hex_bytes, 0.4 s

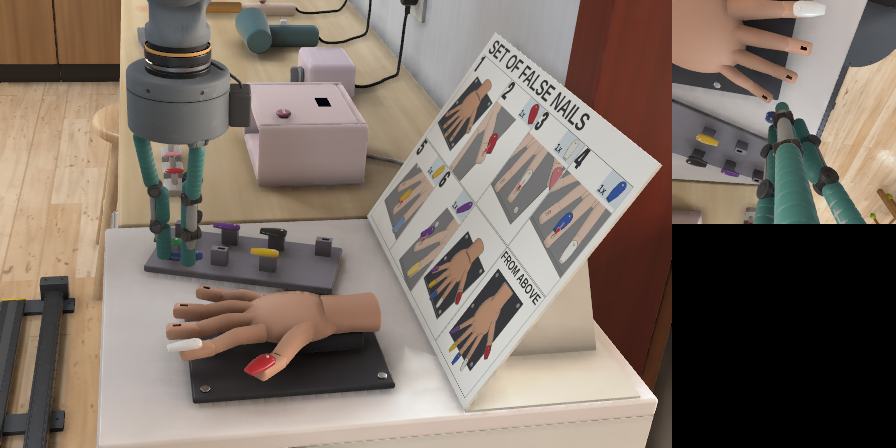R -137 481 860, -1 100 0, -40 0 -92, 18. Camera 574, 3 46 89, 100 -6 0

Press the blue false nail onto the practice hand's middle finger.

9E1AC98208147F0703ED1
